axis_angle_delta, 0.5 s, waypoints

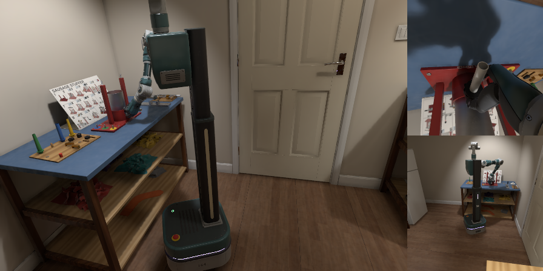R 320 -495 841, 63 -75 -20, 24 43 -87, 43, tips 15 18 124, 24 75 125, 6 76 125, -10 41 58, -21 40 53. Base. Camera 88 1136 1349, -15 -89 -43, -98 19 -7

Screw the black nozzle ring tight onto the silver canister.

position: 0.0 -0.2 0.1; rotation: 0.88 -0.47 0.00 39.9; gripper: 2.8; thumb: 0.2 2.1 -0.5; index: -0.1 -1.0 -0.2; middle: 0.0 -1.1 -0.3; ring: -0.1 0.1 -0.1; little: 0.0 0.1 -0.1
base: 0.0 0.0 0.0
